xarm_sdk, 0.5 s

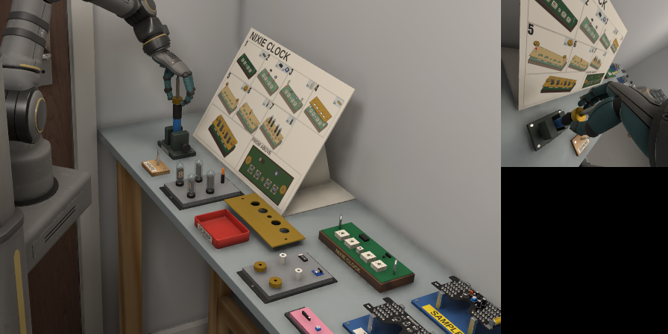R 464 -184 935, 0 0 -100, -34 -94 0, 29, tips 12 18 104, 20 60 105, 5 60 105. Camera -1170 -741 1659, 87 20 -46, 25 -97 6
arm.set_servo_cartesian([463.8, -183.7, 935.5, -180.0, -0.1, -19.9])
arm.set_gripper_position(308)
arm.move_thumb(12.3, 18.4, 104.2)
arm.move_index(20.3, 60.1, 105.5)
arm.move_middle(5.5, 60.3, 105.0)

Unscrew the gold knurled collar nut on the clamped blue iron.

arm.set_servo_cartesian([463.4, -184.0, 935.1, -180.1, 0.0, -20.0])
arm.set_gripper_position(196)
arm.move_thumb(12.3, 23.4, 104.2)
arm.move_index(20.3, 54.1, 105.5)
arm.move_middle(5.5, 55.3, 105.0)
